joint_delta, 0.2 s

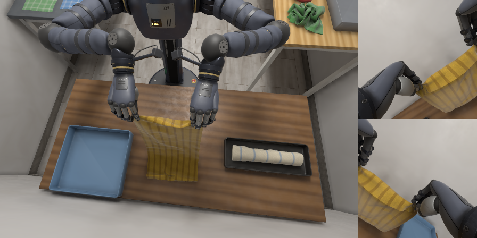R joints 103 25 -79 97 -135 82 -111, 640 -39 370, 44 2 -90, 90 4 44, 0, tips 15 40 123, 23 49 125, 4 47 125, -13 47 122, -28 49 109. L joints 98 44 -73 101 54 -68 50, 652 153 367, 43 -7 -90, -89 16 -43, 0, tips 15 -39 125, 18 -52 126, 3 -53 125, -12 -47 122, -27 -49 110. Torso joints 693. Base. Camera 815 125 877, -32 -4 -95, -4 100 -3

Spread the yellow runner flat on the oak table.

R481516502573544544528501t502518493i497487494m501495497l500500500 L482537498576537462516500t503476490i501515495m501506497l500500500 B500500500
